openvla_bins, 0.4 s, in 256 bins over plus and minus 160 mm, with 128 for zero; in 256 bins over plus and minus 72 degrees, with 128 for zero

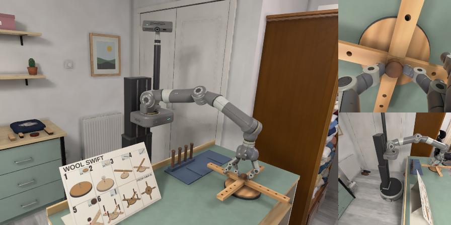R 414 342 1199, -5 97 25, -83 -18 53, 29, tips 0 -29 175, 30 94 177, 0 24 178, -30 95 177. Base. Camera 710, 4 -97 -25

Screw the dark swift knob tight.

128 128 128 128 126 127 59 128 113 132 128 128 128 128 150 136 128 128 128 128 128 128
